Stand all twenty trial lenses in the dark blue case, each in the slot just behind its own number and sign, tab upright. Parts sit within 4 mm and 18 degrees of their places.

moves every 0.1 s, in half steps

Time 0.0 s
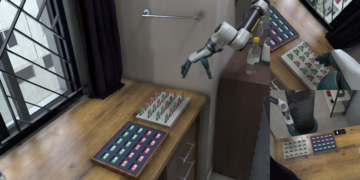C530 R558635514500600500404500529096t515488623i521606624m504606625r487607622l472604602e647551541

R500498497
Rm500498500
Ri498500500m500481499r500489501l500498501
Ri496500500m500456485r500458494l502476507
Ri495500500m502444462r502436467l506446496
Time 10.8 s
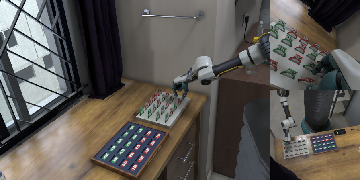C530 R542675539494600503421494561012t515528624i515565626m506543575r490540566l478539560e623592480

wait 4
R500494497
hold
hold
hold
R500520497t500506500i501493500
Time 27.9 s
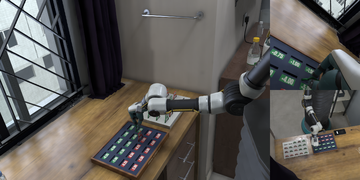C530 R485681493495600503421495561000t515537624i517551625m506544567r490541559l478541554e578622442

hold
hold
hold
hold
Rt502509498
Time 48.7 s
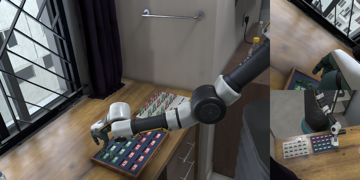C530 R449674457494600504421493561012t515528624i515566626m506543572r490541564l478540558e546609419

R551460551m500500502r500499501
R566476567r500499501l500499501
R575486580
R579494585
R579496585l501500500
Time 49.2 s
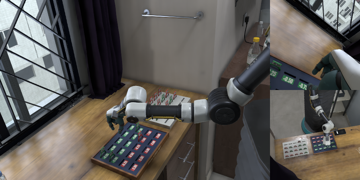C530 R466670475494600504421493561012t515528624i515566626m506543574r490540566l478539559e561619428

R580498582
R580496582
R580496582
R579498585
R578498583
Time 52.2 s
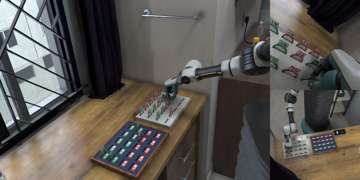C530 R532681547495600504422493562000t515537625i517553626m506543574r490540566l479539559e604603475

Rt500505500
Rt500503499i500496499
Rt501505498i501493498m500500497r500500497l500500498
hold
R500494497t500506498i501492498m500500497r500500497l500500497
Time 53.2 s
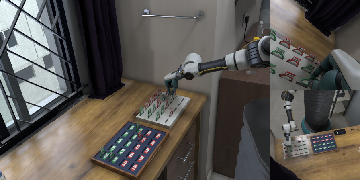C530 R531671546495600504422493562000t515538624i517551626m506543567r490541560l479540554e610598478

R469440464
R448458442
R433476426
R422490414
R421494413
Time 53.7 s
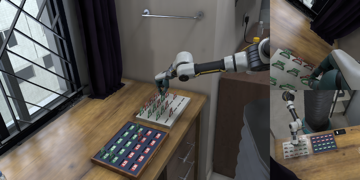C530 R517664531495600504422493562000t515538624i517551626m506543566r490541559l478540554e610601476

R422496417
R422496417
R423498416
R422498414
R425498417
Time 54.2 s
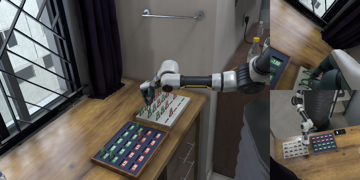C530 R498664511495600504422493562000t515538624i517551626m506543566r490541559l478540554e595614462

R422498417
R425496417
R423496416
R425496417
R425498417
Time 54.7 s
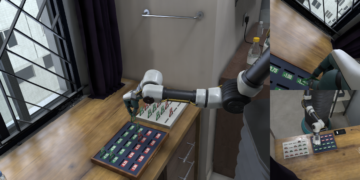C530 R479664491495600504422494562000t515538624i517551626m506543566r490541559l478540554e577620444

R425498417
R426498418
R425500417
R426506418
R439524429
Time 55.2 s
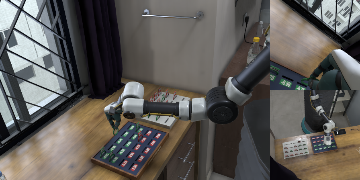C530 R461665471495600504422494562000t515538624i517551626m506543566r490541559l478540554e559617428

R455538449
R476548468
R489542486
R499526493
hold
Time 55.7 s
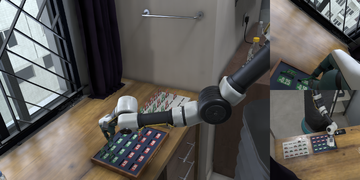C530 R456675466495600504422494562000t515538624i517551626m506543566r490541559l478540554e552614423

hold
R501496499
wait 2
R500496500
R499496501
R499496501
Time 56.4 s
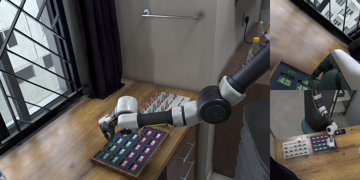C530 R455675466495600504422494562000t515538624i517551626m506543566r490541559l478540554e552613423

R499498501
R500502500
R499504499
R499506499
R499506499
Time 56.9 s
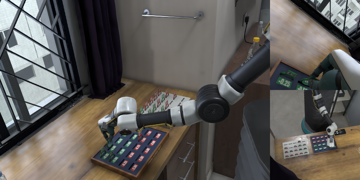C530 R455676466495600504422494562000t515538624i517551626m506543566r490541559l478540554e550612424

R501510499
R503514497
R503516497
R501514499
R501508499
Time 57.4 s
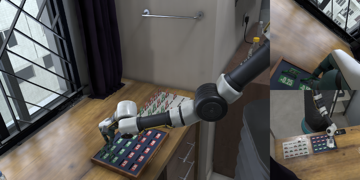C530 R455680466495600504422494562000t515538624i517551626m506543566r490541559l478540554e549611424

hold
hold
Rt502505499i501496499
Rt500502500i500499500
Rt500499500i500501500
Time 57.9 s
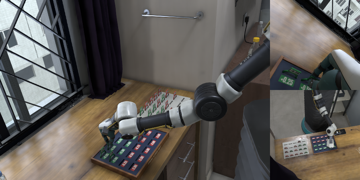C530 R455681466495600504422493562000t515537625i517552626m506543566r490541559l478540554e549611424

Rt500497500i500503500
Rt500495500i499505500
Rt500488499i498515499m500500504r500500502l500500502
Rt500488499i498519498m500500506l500500503
Rt500495500i499513499m500500506
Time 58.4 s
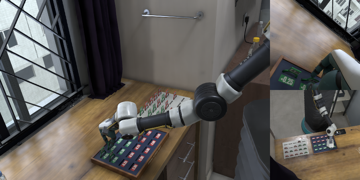C530 R455681466495600504422494562011t515526624i515561625m506543570r490541561l478540555e549611424

Rt500501500i499505500m500500502r500500502
Ri500499501m500500502l500500502
R500492497m500500502r500500502
R501470499t500501500r500500502
R506446500
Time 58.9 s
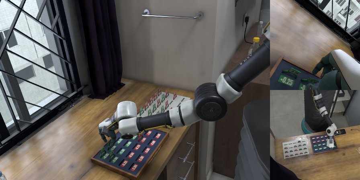C530 R455680466495600504422494562012t515527624i515566625m507543574r490541564l478540558e549611424

R522440518r500500502l501499501
R541450535
R562468557r500499501
R573480569r500499501
R580490579
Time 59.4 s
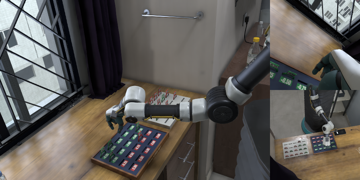C530 R465670476495600504422493562012t515528624i515566625m507543574r490540566l479539559e561618430

R581494578
R581498578
R583498576
R580498576
R580498576
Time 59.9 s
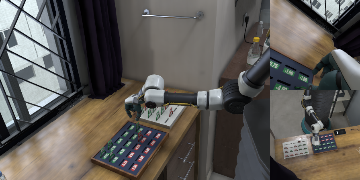C530 R484670496495600504422493562012t515528624i515566625m507543574r490540566l479539559e579621445

R581498578
R580498576
R580496576
R580498576
R580496576
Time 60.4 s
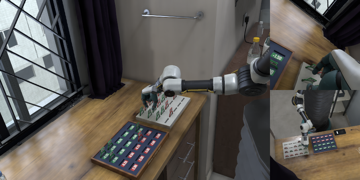C530 R504670515495600504422493562012t515528624i515566625m507543574r490540566l479539559e597615462

R581498578500500500500
R581502578
R577508573
R562516557
R540524537
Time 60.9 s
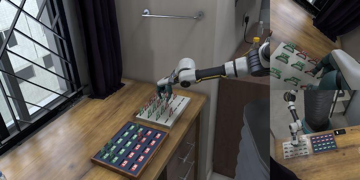C530 R522672533495600504422493562012t515528624i515566625m507543574r490540566l479539559e610604474

R521518516
hold
hold
R500498497
hold
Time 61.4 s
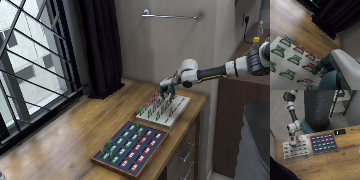C530 R525675535495600504422493562012t515528624i515566625m507543574r490540566l479539559e610604474

R500510497t500505500i500495500
R497532497
R499540496500498500500t500505500i500495500
Rt500504500i501495500
R500504497t500504500i501495500
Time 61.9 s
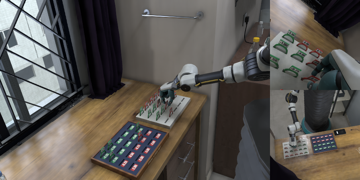C530 R525681535495600504421494561004t515533624i516560626m507543574r490540566l479539559e606607471

Rt500504500i501495500
Rt500505500i500495500
Rt500505500i500495500
Rt500505500i501495500
Rt500502500i501497500
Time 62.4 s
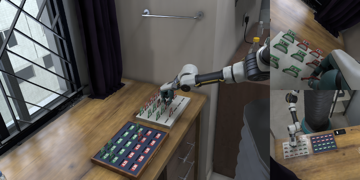C530 R525681535495600504421493561000t515539625i516554626m506543574r490540566l479539559e606607471

Rt500504498i501494498m500500499r500500499
Rt501506497i501493497m500500497r500500497l500500497
R500490497t501509497i501492497
R500476497m500500497r500500497
R500454497t501508498m500500497r500500497l500500498
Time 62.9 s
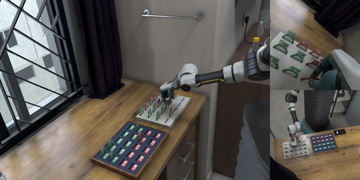C530 R525680535495600504421493561000t515540624i517553626m507543571r491540563l479539557e607606471

R499436496m500500497l500501498
R495430483
R488434464m500500498r499501498l500501498
R481450439
R470468413
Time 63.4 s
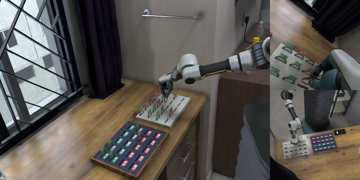C530 R523667531495600504421493561000t515540624i517553626m507543568r490540560l478541554e615599477

R464484394
R461492388
R462496387
R461498388
R461500388
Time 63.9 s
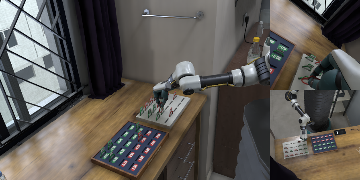C530 R514664503495600504421493561000t515540624i517553626m507543567r490541559l478541553e614611464

R462502390
R466516400
R471534417
R482548446
R490548471
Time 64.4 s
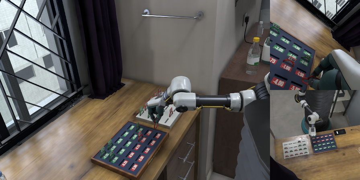C530 R507670482495600504421493561000t515540624i517553626m507543567r490541559l478541553e606625442

R498536489
R499518496
hold
hold
hold
hold
